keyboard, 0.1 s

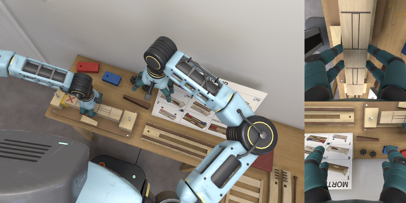R 57 655 301, 0 100 0, -95 0 30, 112, tips 19 -66 131, 19 66 131, -19 66 131, -19 -66 131. L -193 857 301, 0 100 0, 30 0 95, 38, tips 19 27 130, 19 -27 131, -19 -27 131, -19 27 131. Base. Camera 1757, 8 93 36, 100 -8 0

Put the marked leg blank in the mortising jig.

L> a1 f3 x15
